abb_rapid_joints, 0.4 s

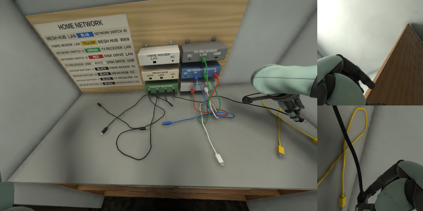R joints 121 59 -108 90 121 -135 120, 588 -338 93, -46 -55 -70, 79 -61 -4, 2, tips 13 27 104, 13 48 106, 5 36 59. L joints 120 84 -41 99 -96 24 136, 535 170 620, 96 -26 12, 29 79 -54, 15, tips 13 -20 104, 13 -59 105, 5 -36 62. Torso joints 114. Base. Head 17 27. Camera 245 27 415, 67 25 -70, 27 -96 -9
T_ROB_R: MoveAbsJ [121.1,59.5,-108.0,89.7,120.7,-134.6,119.9], vmax, fine, tool0;
T_ROB_R: g_MoveTo 2.2;
T_ROB_R: Set_thumb [12.8,27.2,104.1];
T_ROB_R: Set_index [13.4,47.7,105.6];
T_ROB_R: Set_middle [5.3,36.3,59.0];
T_ROB_L: MoveAbsJ [119.6,83.9,-41.5,98.7,-95.8,24.4,135.6], vmax, fine, tool0;
T_ROB_L: g_MoveTo 15.1;
T_ROB_L: Set_thumb [12.5,-19.7,104.2];
T_ROB_L: Set_index [12.5,-58.9,104.9];
T_ROB_L: Set_middle [5.3,-36.0,62.4];
Set_torso [114.1];
Set_base [0.0,0.0,0.0];
Set_head [16.7,27.3];

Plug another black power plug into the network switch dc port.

T_ROB_R: MoveAbsJ [124.8,67.5,-95.7,98.3,115.2,-133.9,97.8], vmax, fine, tool0;
T_ROB_R: g_MoveTo 0.0;
T_ROB_R: Set_thumb [13.9,37.4,101.1];
T_ROB_R: Set_index [15.4,37.6,101.7];
T_ROB_R: Set_middle [5.4,36.4,54.4];
T_ROB_L: MoveAbsJ [119.7,83.8,-41.5,98.6,-95.8,24.5,135.5], vmax, fine, tool0;
T_ROB_L: Set_thumb [13.2,-19.0,104.1];
T_ROB_L: Set_index [12.4,-58.7,104.9];
T_ROB_L: Set_middle [5.2,-36.1,62.7];
Set_base [0.0,0.1,0.0];
